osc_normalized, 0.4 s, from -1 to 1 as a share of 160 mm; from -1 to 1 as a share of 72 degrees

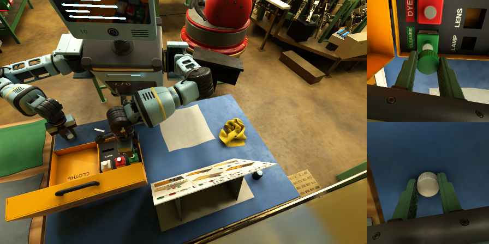R 361 -296 16, 1 0 -100, -49 87 -1, 29. L 513 38 132, -1 0 -100, -100 -8 1, 29. Base. Camera 880 196 812, -60 8 -80, 6 100 6

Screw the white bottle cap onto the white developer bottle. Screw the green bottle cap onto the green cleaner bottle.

[0.000, 0.000, 0.000, 0.000, 0.000, 0.000, 0.99, -0.002, -0.001, -0.020, 0.000, 0.000, 0.000, 0.99, 0.000, 0.000, 0.000]
